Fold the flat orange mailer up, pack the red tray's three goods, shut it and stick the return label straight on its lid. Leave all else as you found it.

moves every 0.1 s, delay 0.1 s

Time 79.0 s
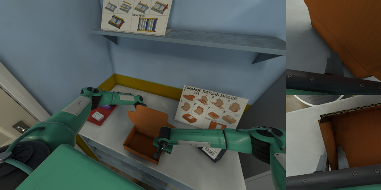C542 R528693317500600500409500541018e604596287 L503684356530557424407500464000e429600347

hold
R500499499501500500497
hold
R501499498500500500497
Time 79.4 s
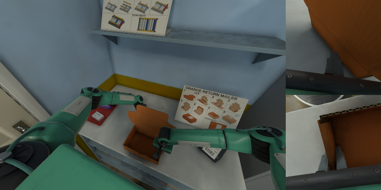C542 R527693317500600500409500541012e604596287 L503684356530557424407500464000e429600347

hold
R501499499
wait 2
R500500499
R500502499
R500504499
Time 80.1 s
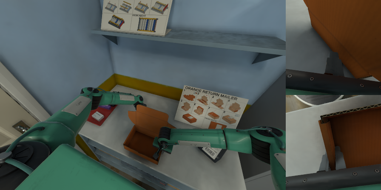C542 R528693317500600500409500541009e604596287 L503684356530557424407500464000e429600347

R500506499 L500499499
R500507499
R501506498
hold
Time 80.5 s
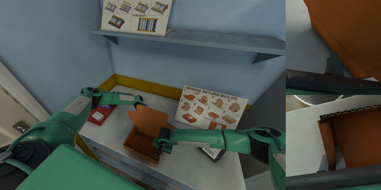C542 R527694318500600500409500541009e603597287 L503684357530557424407500464000e429600347

hold
R501503498
hold
R501503498500500500497
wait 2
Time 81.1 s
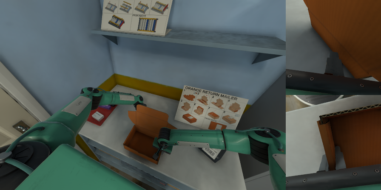C542 R528695318500600500409500541009e603597287 L503684357530557424407500464000e429600347

R501504498
R501506498
R501509498
R501511498
R501514498
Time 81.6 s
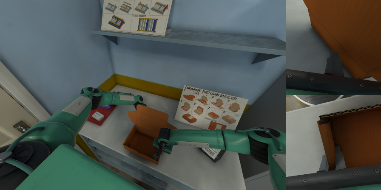C541 R528695318500600500409500541009e603597287 L503684357530557424407500464000e429600348

R501516498
R501515498500500500505
hold
R501513498
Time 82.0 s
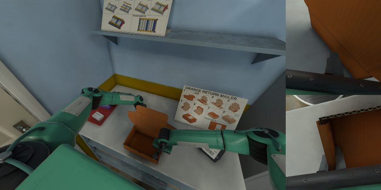C541 R528696318500600501409500541009e603598287 L503685357530557424407500464000e429600348

hold
hold
hold
R501507498499500500516
R501499498
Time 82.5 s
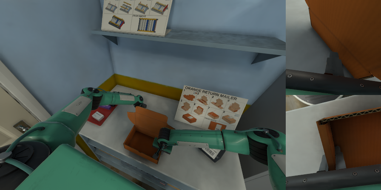C541 R527696319500600501409499541009e603598287 L503684357530557424407500464000e429600348

R501489498
R500477498500500499500
R500464499499500497500
R500459500498500495500
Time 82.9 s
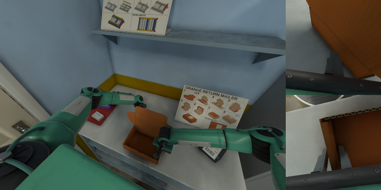C542 R528691317500600500409500541025e604595287 L503684356530557423407500464000e428600347

R501463501497500494500
R501472501497501494475 L499499500
R501484501 L494496508
R500496500 L485492518501500501540
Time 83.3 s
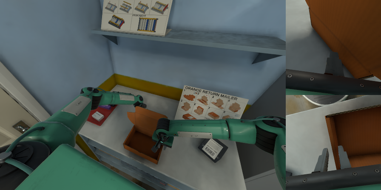C542 R528676318508600496409509541013e603585291 L503684357530557424407500464000e429600347

R500503498 L471488527503499502500
R500505498 L459484530505497504500e482484503
R500506499 L448483526508493507500e464474501
R500507499 L442485518511491509500e451470496
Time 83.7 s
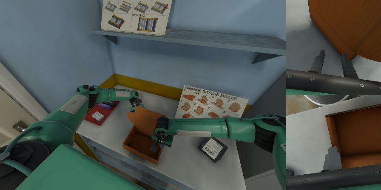C542 R527676318509599496409510541000e602585291 L491680367529561426408499462040e423595348

R501508498 L439486514512490510500e448470491
R501508498 L439486514513490510534e451472487
R502510498 L439489515513489511500e453474482
R502511498 L439494514514489512500e458478481
